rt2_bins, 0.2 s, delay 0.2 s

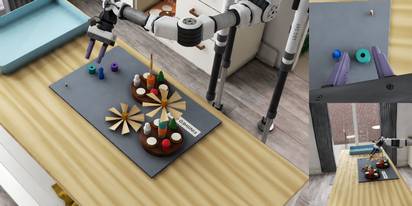R 600 -579 75, 70 -9 -70, -13 -99 0, 42. Base. Camera 1879 129 1400, -64 -22 -74, -36 93 3

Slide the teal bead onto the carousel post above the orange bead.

0 128 128 128 128 128 128 158 128 128 128
